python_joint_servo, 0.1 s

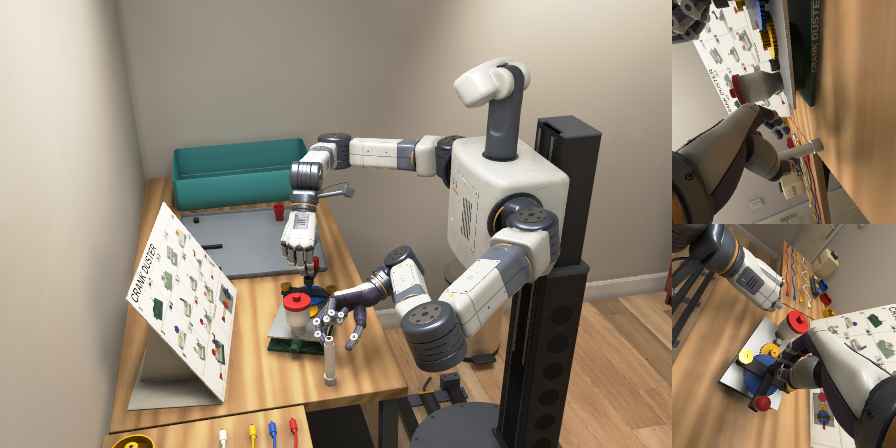R joints 84 38 -77 109 88 -63 0, 497 -25 124, 1 -1 -100, 34 94 0, 0, tips 15 43 125, 24 52 125, 6 51 126, -10 40 66, -22 39 59. L joints 79 38 -104 137 9 -114 39, 473 192 71, 43 75 -50, -87 50 0, 39, tips 15 -20 124, 23 -74 125, 6 -74 125, -10 -41 66, -22 -39 59. Torso joints 606. Base. Camera 676 1303 926, -16 -88 -45, -98 20 -2
right.servo_j([1.474, 0.656, -1.351, 1.894, 1.541, -1.105, -0.001])
right.gripper.move(0.000)
right.move_thumb(0.015, 0.043, 0.125)
right.move_index(0.024, 0.052, 0.125)
right.move_middle(0.006, 0.051, 0.126)
right.move_ring(-0.010, 0.040, 0.066)
right.move_little(-0.022, 0.039, 0.059)
left.servo_j([1.382, 0.667, -1.807, 2.386, 0.158, -1.982, 0.684])
left.gripper.move(0.039)
left.move_thumb(0.015, -0.020, 0.124)
left.move_index(0.023, -0.074, 0.125)
left.move_middle(0.006, -0.074, 0.125)
left.move_ring(-0.010, -0.041, 0.066)
left.move_little(-0.022, -0.039, 0.059)
torso.move(0.606)
base.move(0.000, 0.000, 0.000)

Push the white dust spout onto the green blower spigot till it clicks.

right.servo_j([1.473, 0.656, -1.351, 1.895, 1.539, -1.104, 0.000])
right.move_thumb(0.016, 0.049, 0.122)
right.move_index(0.023, 0.050, 0.124)
right.move_middle(0.006, 0.046, 0.123)
right.move_ring(-0.010, 0.040, 0.063)
right.move_little(-0.020, 0.040, 0.057)
left.servo_j([1.377, 0.670, -1.813, 2.378, 0.148, -1.972, 0.685])
left.move_ring(-0.010, -0.041, 0.065)
left.move_little(-0.021, -0.039, 0.059)
